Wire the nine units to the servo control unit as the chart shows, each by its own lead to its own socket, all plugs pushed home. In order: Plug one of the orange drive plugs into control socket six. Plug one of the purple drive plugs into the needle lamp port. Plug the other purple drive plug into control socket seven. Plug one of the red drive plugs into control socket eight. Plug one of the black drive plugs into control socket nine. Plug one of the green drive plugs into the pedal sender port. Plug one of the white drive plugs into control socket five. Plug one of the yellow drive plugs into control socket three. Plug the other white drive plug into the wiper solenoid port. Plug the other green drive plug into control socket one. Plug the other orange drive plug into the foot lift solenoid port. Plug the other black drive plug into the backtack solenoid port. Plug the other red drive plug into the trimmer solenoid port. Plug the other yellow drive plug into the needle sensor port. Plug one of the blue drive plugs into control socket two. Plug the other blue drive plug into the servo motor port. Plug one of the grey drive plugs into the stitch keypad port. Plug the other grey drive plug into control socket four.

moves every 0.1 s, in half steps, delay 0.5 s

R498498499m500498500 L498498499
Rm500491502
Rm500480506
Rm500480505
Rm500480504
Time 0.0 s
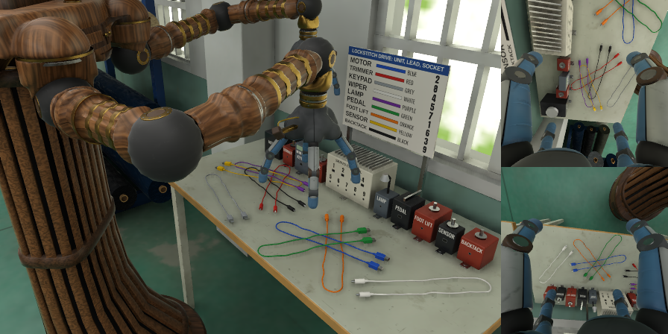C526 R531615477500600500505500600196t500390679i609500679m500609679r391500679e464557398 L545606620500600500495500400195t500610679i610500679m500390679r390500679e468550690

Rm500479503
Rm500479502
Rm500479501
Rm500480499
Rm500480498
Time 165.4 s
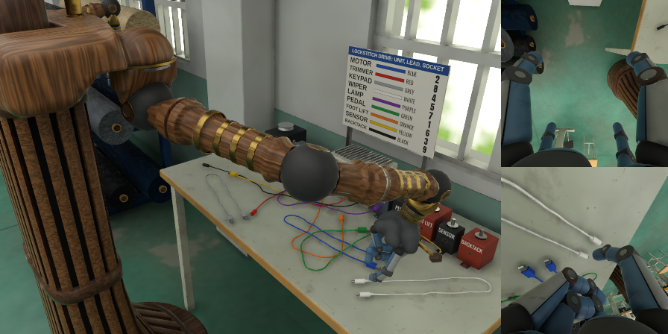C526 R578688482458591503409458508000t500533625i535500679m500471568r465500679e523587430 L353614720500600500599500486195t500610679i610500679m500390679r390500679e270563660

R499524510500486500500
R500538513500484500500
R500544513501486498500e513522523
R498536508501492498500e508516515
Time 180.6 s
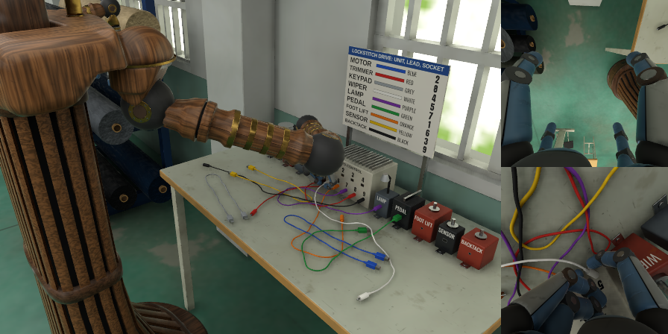C526 R565697613528594520576466555000t500533624i521500669m499471569r482500668e541610497 L353614720500600500599500486195t500610679i610500679m500390679r390500679e270563659

R452426493500490500500i503500502r495500503e511464491
R441420514500484500500i502500502r495500502e513458506
R434428533500476500500r495500502e511460525
R434442548500464500500i501500501r495500502e508466534
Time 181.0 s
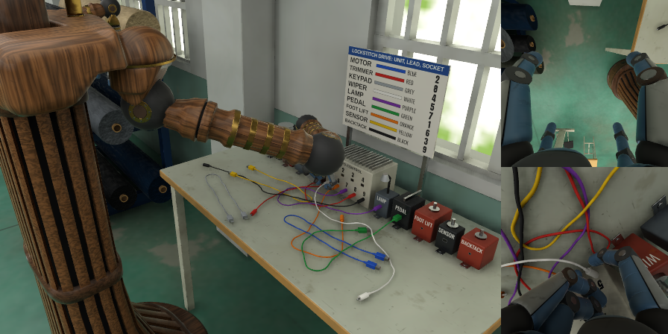C526 R564695612528594520576466554000t500533625i526500673m499471569r478500671e542609495 L353614720500600500599500486195t500610679i610500679m500390679r390500679e270563659

R438460549500456500500i502500501r497500502e506474533
R443474545502454501500i502500501e504482527
R450486538504452501500i502500501r498500501e501490521
R455492536504452501500i501500501r498500501e500494519
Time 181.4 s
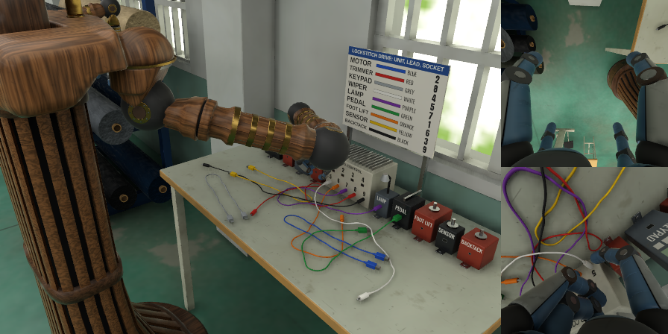C526 R552679615526594524569465563000t500533625i530500675m499471569r472500674e544601495 L353614720500600500599500486195t500610679i610500679m500390679r390500679e270563659

R455496534503452499500i501500501e499498523
R457498534503452499500r499500501e499498523
R460500533504452501500i501500501r499500501e498498525
R460498533504452501500
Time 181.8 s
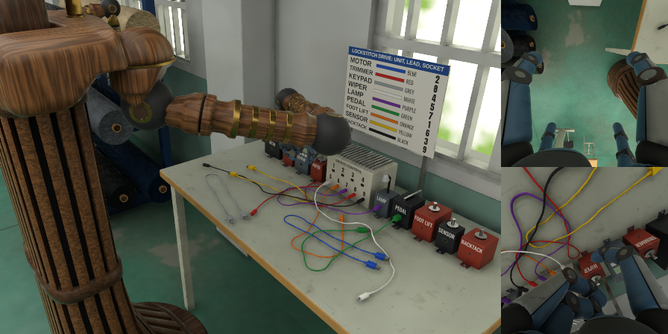C526 R540673625518593531547464580000t500533625i531500676m499471569r469500676e545596501 L353614720500600500599500486195t500610679i610500679m500390679r390500679e270563659

R458498533504452501500i501500501r499500501
R457498534504452501500i501500501
R457500534502452501500i501500501r499500501
R457502536502452501500e491502552
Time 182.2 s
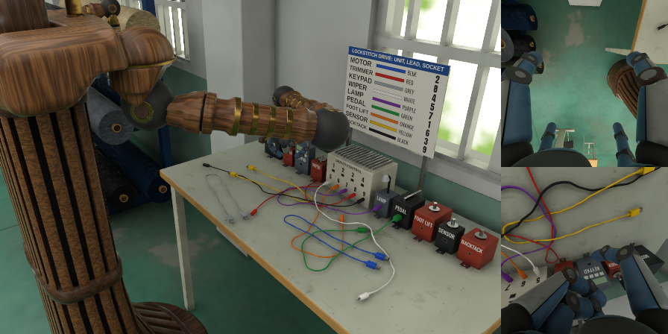C526 R529673635505593537511462592000t500533625i533500677m499471569r467500677e545595506 L353614720500600500599500486195t500610679i610500679m500390679r390500679e270563659

R452504539503452503500
R443510547504454501500
R436520553502458501500
R436532553502466501500e472522579
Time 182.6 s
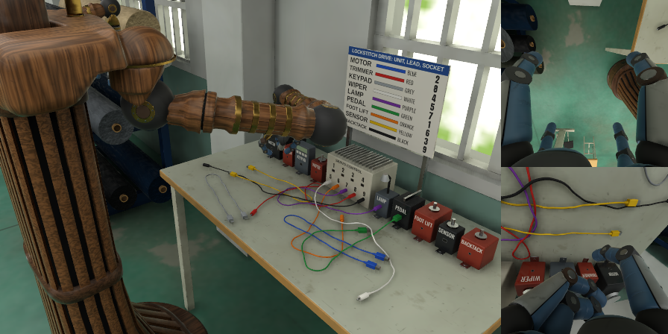C526 R519673643490592538477461589000t500533625i534500678m499471569r466500678e544596514 L353614720500600500599500486195t500610679i610500679m500390679r390500679e270563659

R443542545502476501500e472524567
R462548526502488501500e477528543
R482546511502496501500
R497532501
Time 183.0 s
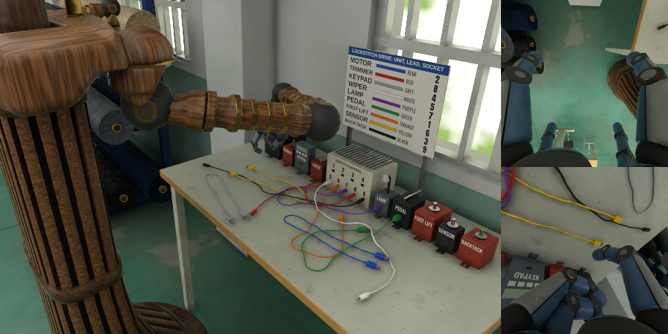C526 R507675653477591533448459575000t500533625i534500679m499471569r465500679e540599527 L353614720500600500599500486195t500610679i610500679m500390679r390500679e270563659

R499518496
R501508496
hold
hold
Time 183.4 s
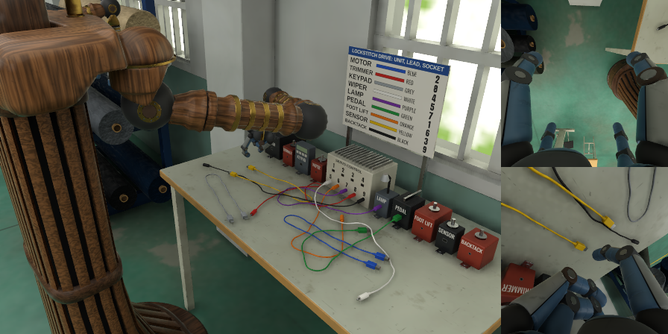C526 R498684661472591530440459569000t500533625i534500679m499471569r465500679e536604537 L353614720500600500599500486195t500610679i610500679m500390679r390500679e270563659

hold
hold
hold
hold
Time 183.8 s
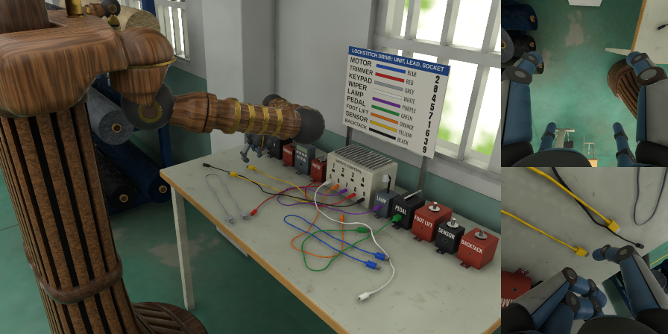C526 R498689661472591531440459568000t500533625i534500679m499471569r465500679e535606537 L353614720500600500599500486195t500610679i610500679m500390679r390500679e270563659

R499496496
hold
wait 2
R506510496500492500500
R511524493500484500500
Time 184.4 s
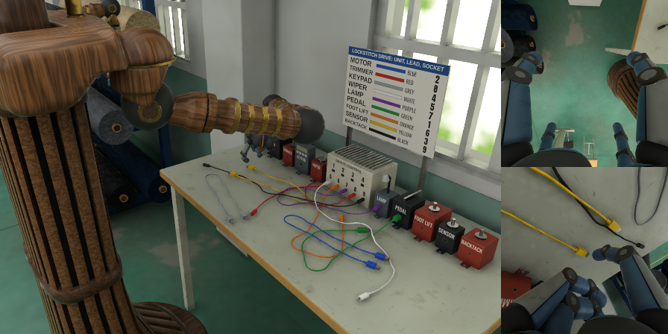C526 R498688661472591531440459568000t500533625i534500679m499471569r465500679e535606537 L353614720500600500599500486195t500610679i610500679m500390679r390500679e270563659

R511538491500484500500
R509544492500486500500
R504538495501490498500e488518511
R501524496e493508508
R501510496e496504505
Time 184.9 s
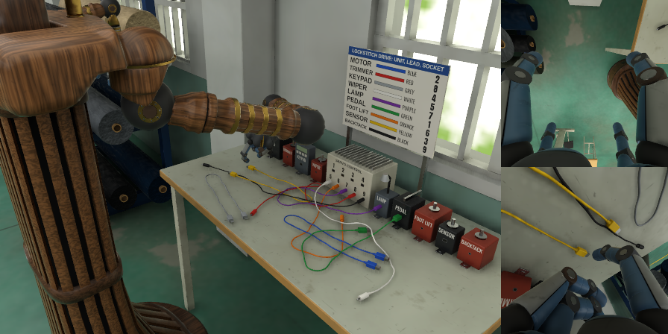C526 R499691660471591529436459565000t500533625i534500679m499471569r465500679e535608537 L353614720500600500599500486195t500610679i610500679m500390679r390500679e270563659

Re497502503
hold
hold
hold
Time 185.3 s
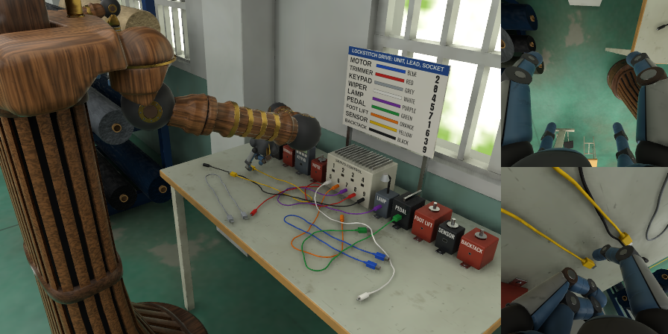C526 R500699659469591527431459560000t500533625i534500679m499471569r465500679e533612538 L353614720500600500599500486195t500610679i610500679m500390679r390500679e270563659

Ri499500500r501500500
Ri498500499r502500499
hold
Ri498500499r502500499
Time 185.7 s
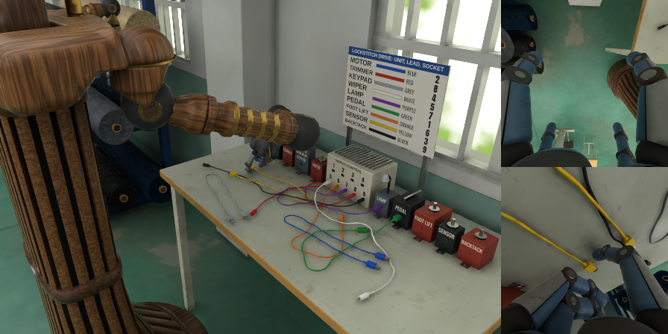C526 R501699659469591527431459560000t500533625i534500679m499471569r465500679e533612538 L353614720500600500599500486195t500610679i610500679m500390679r390500679e270563659

Ri498500499r502500499
Ri498500499r502500499
Ri498500499r502500499
Ri498500499r502500499
Ri498500499r502500499
Ri498500499r502500499
Ri498500499r502500499
Ri498500499r502500499
R498502499i483500491r517500491
R495516503501500503500
R492526504i484500490r516500491
R495520503i485500489r515500489
Ri485500489r515500489
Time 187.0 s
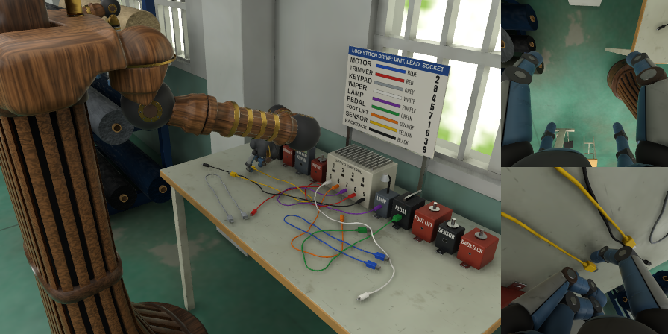C526 R501699659469591527431459560000t500533625i529500676m499471569r471500676e533612538 L353614720500600500599500486195t500610679i610500679m500390679r390500679e270563659

Ri485500489r515500489
hold
R498498499
R498492499
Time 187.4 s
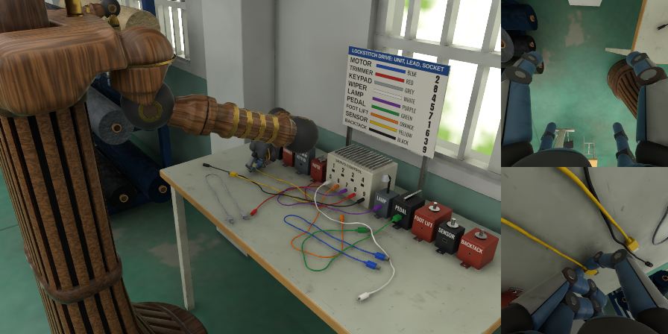C526 R500703660468591527432458560000t500533625i514500667m499471569r486500667e531615539 L353614720500600500599500486195t500610679i610500679m500390679r390500679e270563659

R498476499502500501500
R499462497503500503500e508486494
R502454494508500509500e511490485
R502450494511500512500
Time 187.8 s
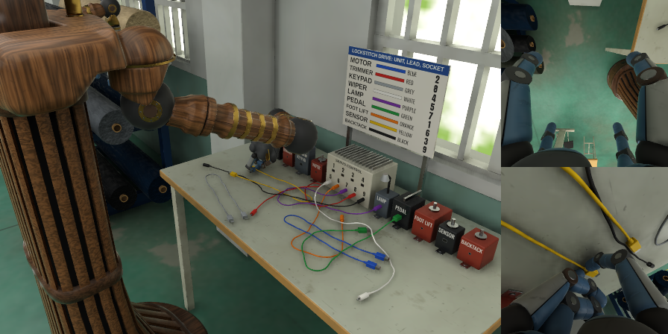C526 R500703660468591527432458560000t500533624i514501667m499471569r486501667e531615539 L353614720500600500599500486195t500610679i610500679m500390679r390500679e270563659

R501446496512500514500
R501450498513500517500
R501464498511500512500
R499478497506500508500
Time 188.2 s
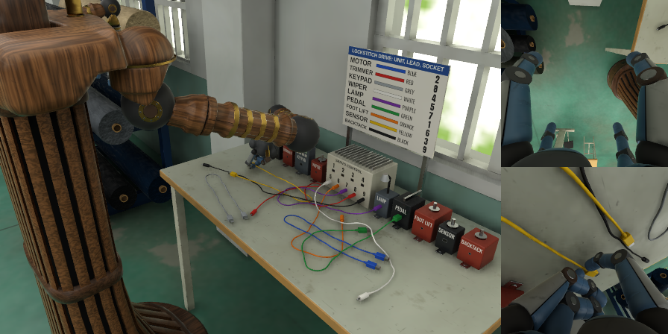C526 R500695660465588531434453558000t500533625i514500667m499471569r486500667e533613537 L353614720500600500599500486195t500610679i610500679m500390679r390500679e270563659

R499488497
hold
hold
R499498497
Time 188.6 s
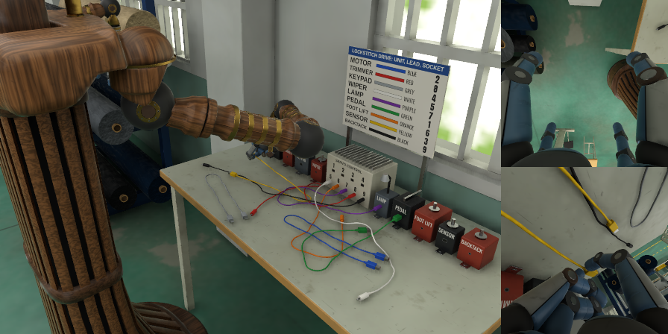C526 R500686660457582538439443554000t500533624i514500667m499471569r486500667e535615530 L353614720500600500599500486195t500610679i610500679m500390679r390500679e270563659

hold
hold
R506488487500504500500
R516472476500510500500e515482473
R533450456501520498500e528466446
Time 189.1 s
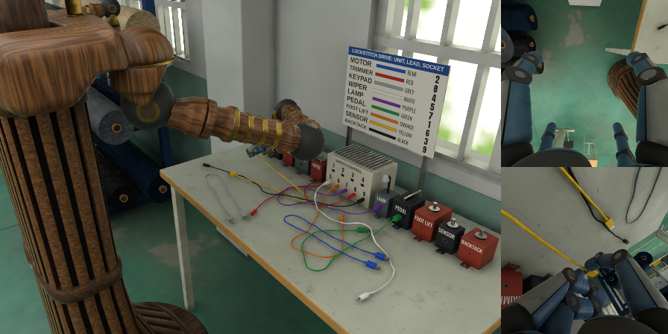C526 R499685661456581538439442554000t500533624i514500667m499471569r486500667e535615530 L353614720500600500599500486195t500610679i610500679m500390679r390500679e270563659

R546436437499528497500e532460422
R554438425497538497500e530460409
R557450422496544499500e524462407
R556468424496546499500e517470411
R555480428496548499500e509474421
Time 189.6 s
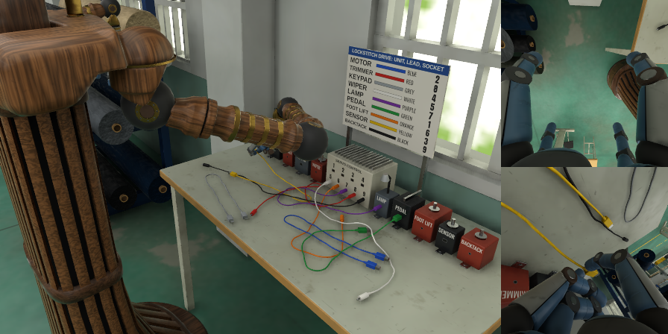C526 R503679656460582542444442559000t500533625i514500667m499471569r486500667e538611522 L353614720500600500599500486195t500610679i610500679m500390679r390500679e270563659

R552490431494550500500e503486427
R551494433494550500500e500490437
R550500432494548498500
R550500432494548498500
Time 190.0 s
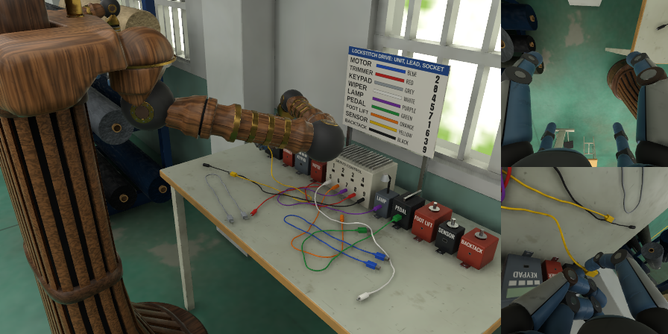C526 R516668640477583550464445575000t500533624i514500667m499471569r486500667e544603501 L353614720500600500599499486195t500610679i610500679m500390679r390500679e270564659

R549500434494550500500
R549498434496550501500e492502460
R551498435496550501500
R551500435494550500500
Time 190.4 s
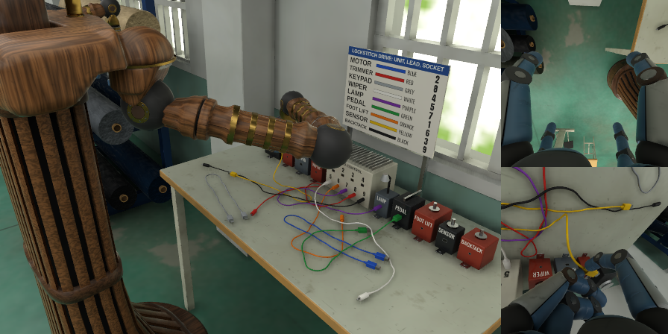C526 R530667623499586552498448586000t500533624i514500667m499471569r486500667e543601485 L353614720500600500599499486195t500610679i610500679m500390679r390500679e270563659

R551500435493550502500
R553502433493548502500e493504477
R555510429495548503500e492504474
R558518426495546503500e488512471
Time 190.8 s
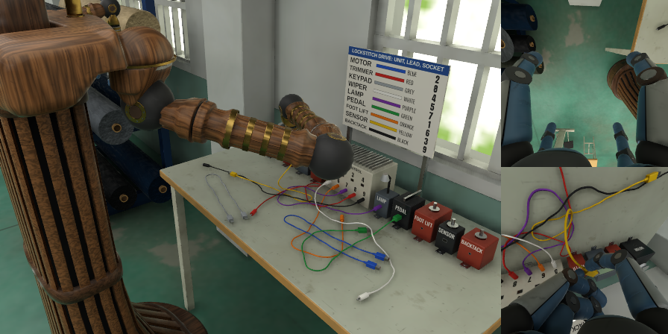C526 R540667611515587547527451583000t500533625i514500667m499471569r486500667e541602474 L353614720500600500599500486195t500610679i610500679m500390679r390500679e270563659

R561530429496538501500e486518472
R562540440497530501500e485520474
R562544465497520501500e492518493
R558542491498512499500e499516515
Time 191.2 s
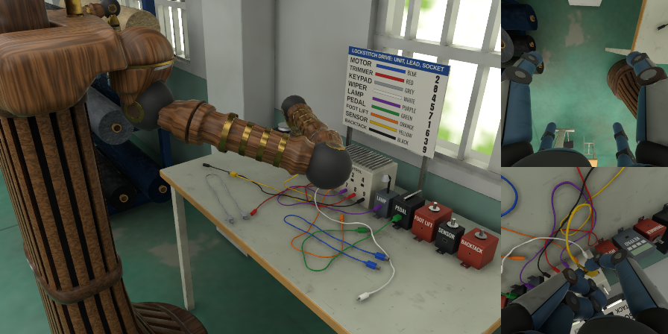C526 R554669594530589534560455566000t500533624i514500667m499471569r486500667e539604467 L353614720500600500599500486195t500610679i610500679m500390679r390500679e270563659

R547536509498506499500
R536528518
R523516514
R512508508
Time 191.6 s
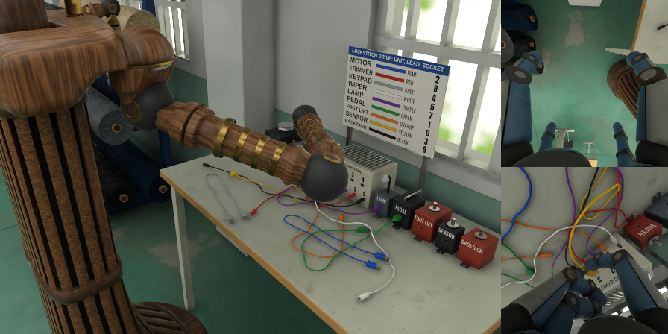C526 R567677584535590526572457554000t500533625i514500667m499471569r486500667e536608461 L353614720500600500599500486195t500610679i610500679m500390679r390500679e270563659

R506502502
hold
hold
hold
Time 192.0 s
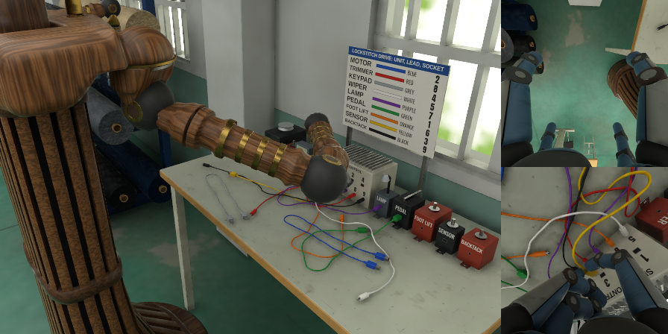C526 R575683587535591524573458553000t500533624i514500667m499471569r486500667e536610466 L353614720500600500599500486195t500610679i610500679m500390679r390500679e270563659

hold
hold
R502498501
R506500502
R509500505503500499500
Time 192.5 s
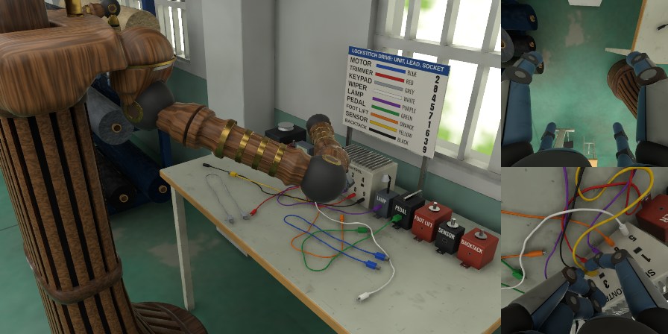C526 R575683587535590524573457553000t500533625i514500667m499471569r486500667e537611467 L353614720500600500599500486195t500610679i610500679m500390679r390500679e270563659

R512500508
R513498506502502501500
R511498506
R507498504
R508498502e504496508
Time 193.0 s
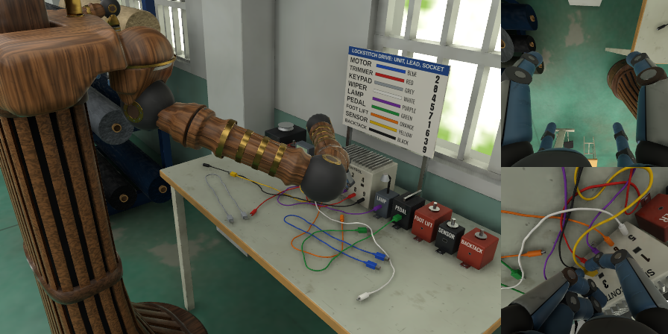C526 R576684588536590525573457553000t500533625i514500667m499471569r486500667e537611467 L353614720500600500599500486195t500610679i610500679m500390679r390500679e270563659

R508498502e506492508
R510498503
R510496503
R511496506
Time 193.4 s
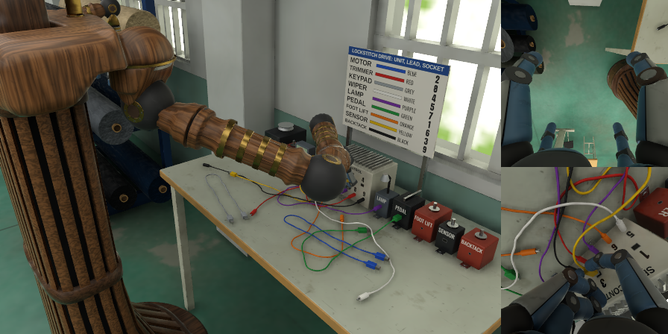C526 R578684590535590525574457552000t500533624i514500667m499471569r486500667e537611469 L353614720500600500599500486195t500610679i610500679m500390679r390500679e270563659

R511496506
R511496506
R513496506
R515496507
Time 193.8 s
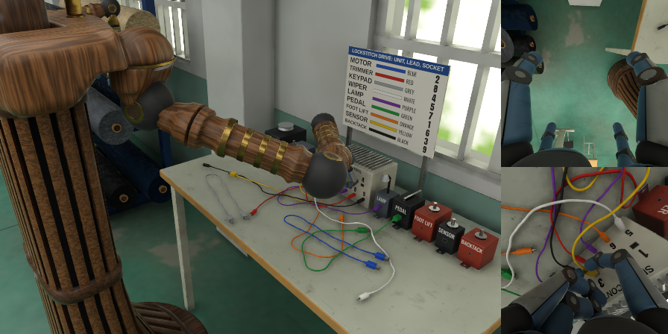C526 R580684591535590525574457552000t500533625i514498667m499471569r486498667e538610470 L353614720500600500599500486195t500610679i610500679m500390679r390500679e270564659

R515498507
R516498507
R518498508
R515498507
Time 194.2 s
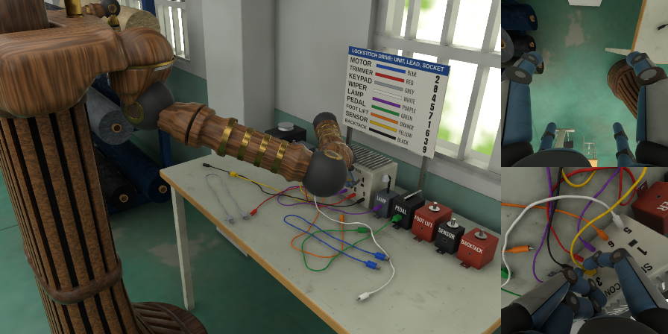C526 R582683592535590525574457552000t500533624i514496667m499471569r486496667e538610472 L353614720500600500599500486195t500610679i610500679m500390679r390500679e270563660

R513498506
hold
hold
R506500502
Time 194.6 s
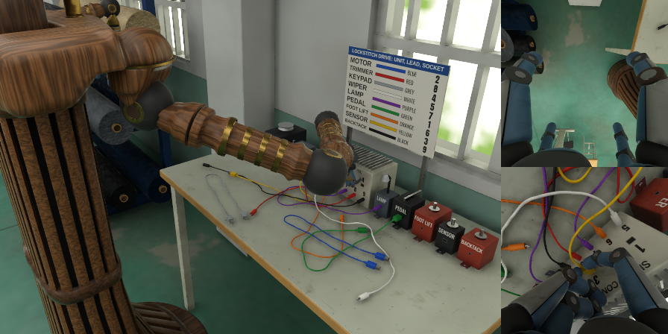C526 R583683593535590525574457552000t500533625i514494667m499471569r486493667e539610473 L353614720500600500599500486195t500610679i610500679m500390679r390500679e270563660

R503502499i491505494r510505494
R497502495
R494502494
R490502492i490502494
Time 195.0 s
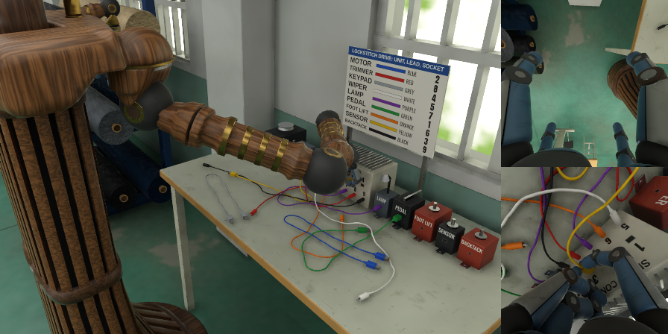C526 R583683593535590525574457552000t500533625i514492666m499471569r486492667e539610474 L353614720500600500599500486195t500610679i610500679m500390679r390500679e270563660

R489502490r510501493e498498493
hold
hold
hold
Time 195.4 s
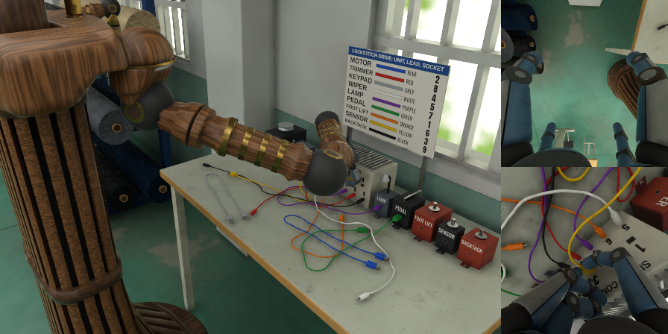C526 R583683593536590525573456552000t500533624i514496667m499471569r486495667e538611473 L353614720500600500599500486195t500610679i610500679m500390679r390500679e270564660

R497500497
hold
hold
Ri502500500r498500500
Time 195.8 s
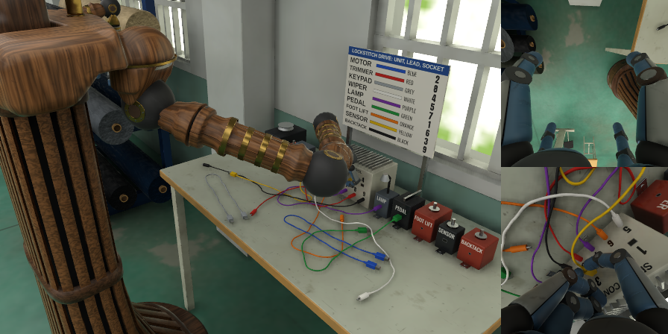C526 R582683592536590526573456552000t500533625i514498667m499471569r486498667e538610471 L353614720500600500599500486195t500610679i610500679m500390679r390500679e270563659

Ri502501500r498501500
Ri502502500r498502500
Ri503502501r497502501
Ri504501502r496501502
Ri504500502r496500502
Ri504500502r496500502
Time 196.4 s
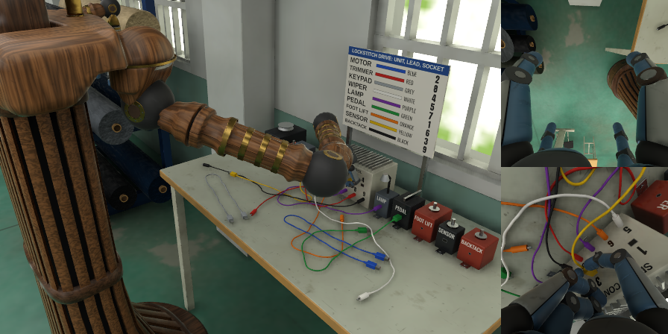C526 R581683592535590525574456552000t500533625i514498667m499471569r486498667e538610471 L353614720500600500599500486195t500610679i610500679m500390679r390500679e270563659

Ri504500502r496500502
Ri504500502r496500502
Ri504500502r496500502
Ri504500502r496500502
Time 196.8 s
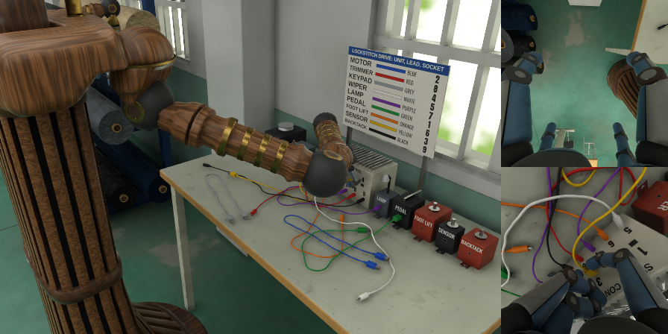C526 R581683592535590525574456552000t500533624i519500669m499471569r481500669e538610471 L353614720500600500599500486195t500610679i610500679m500390679r390500679e270563659

Ri504500502r496500502
R499496497i505500502r495500502
R492486493i504500502r496500502
R487472483500498500500r497500502
